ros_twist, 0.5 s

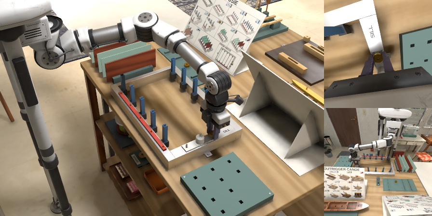R 644 -466 67, 0 0 -100, -3 -100 0, 24. Base. Camera 12 -1184 992, 38 65 -65, 86 -51 0

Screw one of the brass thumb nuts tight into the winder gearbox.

twist: {linear: {x: 0.001, y: 0.001, z: 0.000}, angular: {x: 0.00, y: -0.01, z: -2.01}}
gripper: {position: 0.000}
cmd_vel: {linear: {x: 0.000, y: 0.000}, angular: {z: 0.000}}
